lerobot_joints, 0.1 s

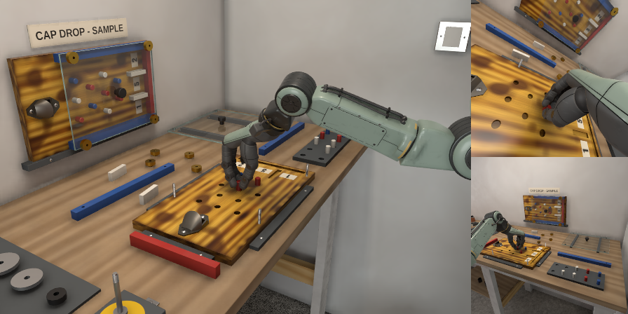R joints -55 3 106 -17 -75 30, 412 403 43, 1 4 -100, 91 42 2, 2, tips 19 45 148, 30 66 149, 7 67 149, -14 52 67. Torso joints 741. Base. Camera -375 684 455, 87 -30 -39, -32 -95 0
{"j1.pos": -54.9, "j2.pos": 3.4, "j3.pos": 106.0, "j4.pos": -17.2, "j5.pos": -75.0, "j6.pos": 29.7, "grip.pos": 2, "thumb_x.pos": 19.4, "thumb_y.pos": 44.6, "thumb_z.pos": 147.7, "index_x.pos": 30.4, "index_y.pos": 65.8, "index_z.pos": 149.4, "middle_x.pos": 7.4, "middle_y.pos": 66.5, "middle_z.pos": 148.9, "ring_x.pos": -13.8, "ring_y.pos": 51.9, "ring_z.pos": 67.1, "t1.pos": 741.3, "forward.pos": 0.0, "left.pos": 0.0, "turn_left.pos": 0.0}

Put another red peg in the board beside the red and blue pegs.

{"j1.pos": -54.9, "j2.pos": 3.4, "j3.pos": 105.8, "j4.pos": -17.2, "j5.pos": -74.8, "j6.pos": 29.8, "grip.pos": 0, "thumb_x.pos": 19.2, "thumb_y.pos": 50.6, "thumb_z.pos": 145.9, "index_x.pos": 30.1, "index_y.pos": 61.6, "index_z.pos": 148.2, "middle_x.pos": 7.7, "middle_y.pos": 63.0, "middle_z.pos": 147.5, "ring_x.pos": -13.8, "ring_y.pos": 51.9, "ring_z.pos": 67.0, "t1.pos": 741.2, "forward.pos": 0.1, "left.pos": 0.0, "turn_left.pos": 0.0}
